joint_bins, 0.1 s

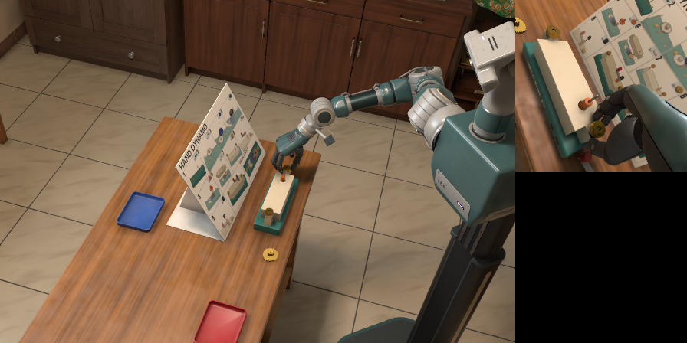R joints -58 45 40 105 73 -37 -20, 261 -509 88, -1 0 -100, 100 -5 -1, 25, tips 15 27 124, 24 67 125, 6 67 126, -10 39 63, -22 39 56. Torso joints 804. Base. Camera 983 747 1481, -31 -64 -70, -92 39 6

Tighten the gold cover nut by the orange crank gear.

133 127 130 124 136 119 110 68 128 128 128 128 128 128 128 128 128 128 128 128 128 128 128 128 128 128 128
